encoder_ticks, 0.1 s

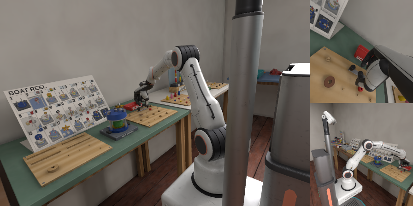R joints 28 28 82 16 42 -54, 737 -267 29, 4 0 -100, 100 -4 4, 7, tips 24 46 154, 25 88 157, 9 62 106, -14 57 94, -30 55 85. Torso joints 365. Base. Camera -160 533 426, 66 -69 -30, -74 -67 -8
2366,2369,2979,2234,2530,1438,7,24,46,154,25,88,157,9,62,106,-14,57,94,-30,55,85,365,0,0,2048

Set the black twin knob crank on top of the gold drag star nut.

2365,2369,2992,2241,2514,1442,7,25,46,154,25,88,157,9,62,106,-14,57,94,-30,55,85,365,0,0,2048
